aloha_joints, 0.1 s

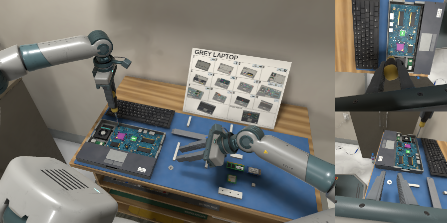R joints 84 75 -87 131 -66 42 -35, 467 -183 940, 15 78 -61, 98 -19 -1, 32. L joints 112 23 -103 85 110 -87 -29, 653 103 1002, 0 0 -100, -100 -2 0, 29. Torso joints 608. Base. Camera -56 -180 1696, 69 6 -72, 8 -100 0
[1.948, 0.404, -1.800, 1.486, 1.923, -1.527, -0.513, 0.22, 1.467, 1.308, -1.525, 2.293, -1.154, 0.733, -0.609, 0.25, 0.608, 0.000, 0.000, 0.000]

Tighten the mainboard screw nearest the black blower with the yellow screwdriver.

[1.990, 0.397, -1.868, 1.495, 1.967, -1.480, 0.116, 0.15, 1.465, 1.309, -1.526, 2.294, -1.155, 0.731, -0.610, 0.25, 0.609, 0.000, 0.000, 0.000]
